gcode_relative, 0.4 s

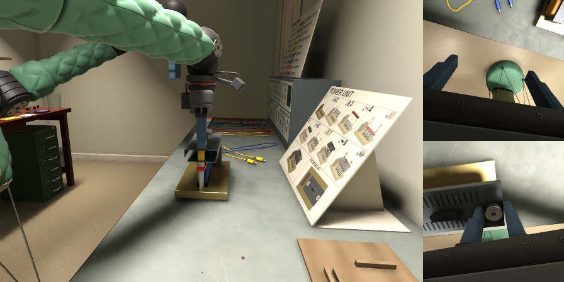R 794 -72 947, 0 -1 -100, 5 -100 1, 32. L 671 310 1092, 0 1 -100, 0 -100 -1, 110. Camera 841 -711 1107, -4 97 -24, 100 4 1

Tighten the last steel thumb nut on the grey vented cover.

T1 G91 G1 X0.4 Y-0.2 Z0.0 A0.3 B0.1 C47.2 S32.1
T2 G91 G1 X0.3 Y0.0 Z-0.2
